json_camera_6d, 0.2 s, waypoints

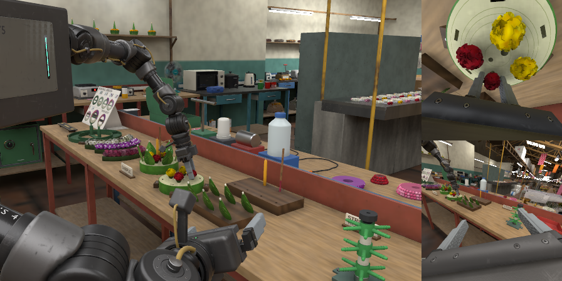R 22 139 611, 37 -14 92, 88 -26 -40, 110. L -72 135 1522, 28 95 17, 17 -22 96, 33. Camera 1397, 1 -97 -23
{"right": {"position": [0.022, 0.139, 0.611], "rotation": [-0.297, -0.954, -0.023, 0.879, -0.264, -0.396], "gripper": 0.110}, "left": {"position": [-0.072, 0.135, 1.522], "rotation": [-0.946, 0.237, 0.222, 0.171, -0.218, 0.961], "gripper": 0.033}}

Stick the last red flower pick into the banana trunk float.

{"right": {"position": [0.021, 0.140, 0.611], "rotation": [-0.298, -0.954, -0.024, 0.879, -0.264, -0.396], "gripper": 0.110}, "left": {"position": [-0.072, 0.134, 1.522], "rotation": [-0.945, 0.240, 0.223, 0.171, -0.219, 0.961], "gripper": 0.048}}
